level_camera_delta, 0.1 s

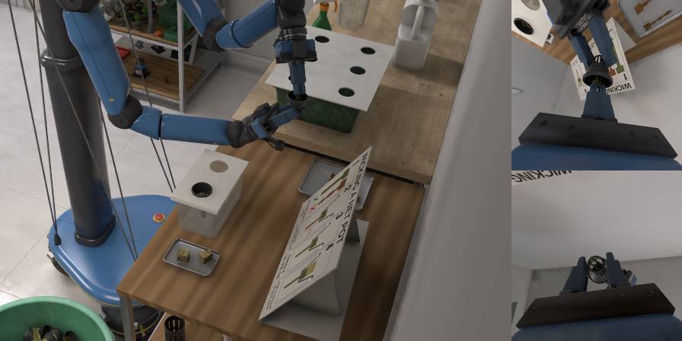R 164 956 1328, 67 -67 -32, 43 0 90, 36. L 166 894 1326, 15 76 -63, 97 0 23, 2. Base. Camera 1249, 4 66 75, 100 -6 0

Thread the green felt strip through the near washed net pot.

R500500500500500500499 L500500500500500500540 B500500500
